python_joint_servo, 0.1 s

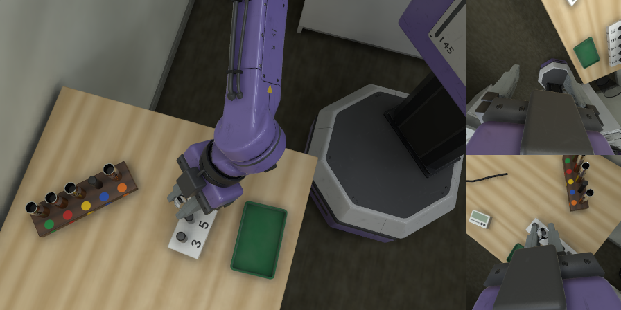R joints 118 16 61 84 67 69 -128, 649 -41 159, 58 0 -82, 0 -100 0, 21. L joints 154 14 10 78 10 -93 35, 553 277 267, 0 0 -100, 0 -100 0, 94. Torso joints 615. Camera 636 107 892, -13 -24 -96, -88 48 0
right.servo_j([2.067, 0.275, 1.060, 1.464, 1.173, 1.199, -2.229])
right.gripper.move(0.021)
left.servo_j([2.681, 0.243, 0.181, 1.369, 0.180, -1.618, 0.609])
left.gripper.move(0.094)
torso.move(0.615)

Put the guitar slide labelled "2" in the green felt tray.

right.servo_j([2.106, 0.179, 1.086, 1.568, 1.136, 1.264, -2.061])
right.gripper.move(0.000)
left.servo_j([2.682, 0.243, 0.181, 1.370, 0.179, -1.617, 0.609])
